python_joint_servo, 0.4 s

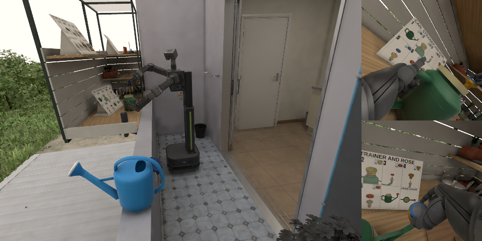R joints 114 32 -110 104 63 -68 124, 600 -80 241, 26 37 -89, 82 -58 0, 24, tips 14 14 104, 13 64 105, 6 37 57, -9 34 50, -18 34 46. L joints 72 51 -110 74 44 46 123, 584 181 99, -4 -100 1, -100 4 -1, 0, tips 57 -79 67, 19 -36 49, 4 -35 44, -10 -35 44, -24 -39 53. Torso joints 787. Base. Camera 263 2242 594, -11 -93 -34, -99 13 -5
right.servo_j([1.995, 0.563, -1.924, 1.808, 1.102, -1.191, 2.164])
right.gripper.move(0.024)
right.move_thumb(0.014, 0.014, 0.104)
right.move_index(0.013, 0.064, 0.105)
right.move_middle(0.006, 0.037, 0.057)
right.move_ring(-0.009, 0.034, 0.050)
right.move_little(-0.018, 0.034, 0.046)
left.servo_j([1.253, 0.899, -1.928, 1.290, 0.775, 0.810, 2.151])
left.gripper.move(0.000)
left.move_thumb(0.057, -0.079, 0.067)
left.move_index(0.019, -0.036, 0.049)
left.move_middle(0.004, -0.035, 0.044)
left.move_ring(-0.010, -0.035, 0.044)
left.move_little(-0.024, -0.039, 0.053)
torso.move(0.787)
base.move(0.000, 0.000, 0.000)

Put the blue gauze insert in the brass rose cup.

right.servo_j([1.994, 0.565, -1.925, 1.807, 1.103, -1.189, 2.162])
right.gripper.move(0.023)
right.move_little(-0.017, 0.034, 0.046)
left.servo_j([1.263, 0.899, -1.939, 1.292, 0.766, 0.800, 2.169])
left.move_thumb(0.054, -0.081, 0.067)
left.move_index(0.019, -0.038, 0.047)
left.move_middle(0.004, -0.038, 0.044)
left.move_ring(-0.010, -0.036, 0.042)
left.move_little(-0.024, -0.039, 0.052)
